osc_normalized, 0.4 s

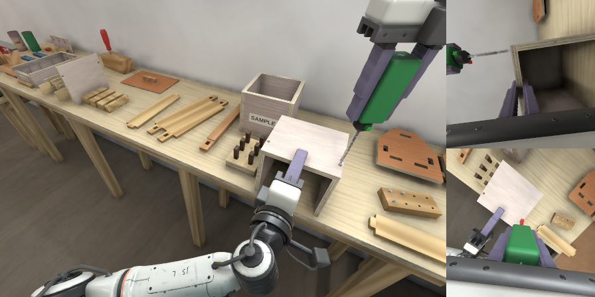R 465 -251 293, 2 0 -100, 1 -100 0, 42. L 490 -173 151, 87 -49 0, 0 0 -100, 12. Base. Head 0 43. Camera 152 1 497, 73 0 -68, 0 -100 0

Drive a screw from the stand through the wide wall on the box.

[0.000, 0.003, -0.025, 0.000, 0.000, 0.000, 0.51, 0.000, 0.000, 0.000, 0.000, 0.000, 0.000, 1.00, 0.000, 0.000, 0.000, 0.000, 0.000]
